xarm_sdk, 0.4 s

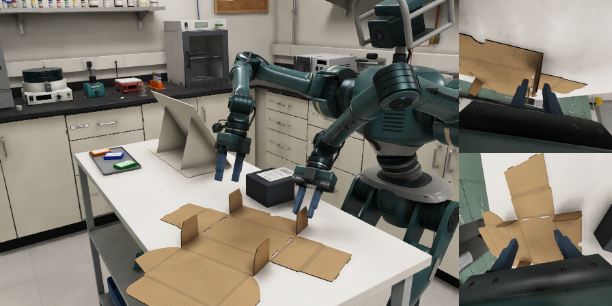R 545 -170 132, 34 11 -93, -89 -29 -36, 73. L 425 10 57, 63 22 -74, -32 95 1, 30. Base. Camera 1144 684 555, -55 -77 -32, -81 59 -3
right.set_servo_cartesian([545.2, -169.9, 132.2, -159.0, 0.0, -72.0])
right.set_gripper_position(563)
left.set_servo_cartesian([425.2, 9.8, 57.2, 179.4, 42.1, -162.0])
left.set_gripper_position(231)
base.move(0.0, 0.0, 0.0)

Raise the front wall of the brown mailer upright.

right.set_servo_cartesian([545.2, -170.1, 132.1, -159.1, 0.0, -72.0])
left.set_servo_cartesian([427.6, 10.2, 54.9, 179.8, 42.3, -161.7])
left.set_gripper_position(139)
base.move(-0.1, 0.0, 0.0)
